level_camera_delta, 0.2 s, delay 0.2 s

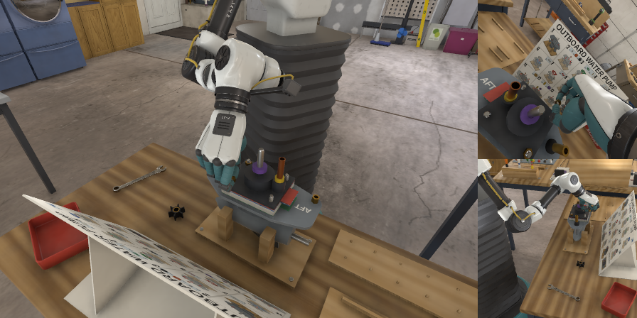R -13 347 375, 1 100 -1, -28 -1 -96, 2, tips 19 34 106, 18 57 108, 7 45 62, -10 43 56, -22 42 51. Base. Camera 562, 1 61 79, 100 -1 0

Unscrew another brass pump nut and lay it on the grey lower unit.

R564510451502559498498t500505498i501494497m500500500r500500500l501499501 B500500500
